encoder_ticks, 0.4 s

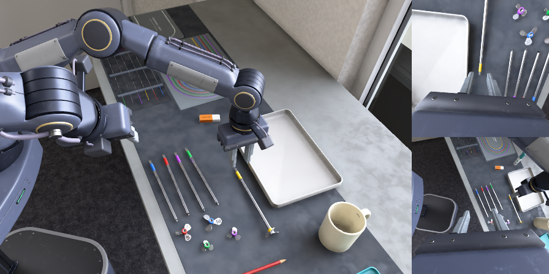R joints -43 32 -13 87 16 56 94, 449 97 276, 5 49 -87, 93 28 21, 50. L joints 7 65 7 41 -24 73 -55, 672 264 67, 2 -5 -100, -84 -55 1, 30. Torso joints 523. Camera 690 -293 777, -12 65 -75, 98 20 1
1563,2412,1904,3032,2226,2680,3114,50,2131,2786,2124,2509,1771,2881,1423,30,523

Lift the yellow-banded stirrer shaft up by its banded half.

1563,2411,1904,3033,2226,2679,3114,50,2146,2836,2117,2516,1767,2820,1426,30,523
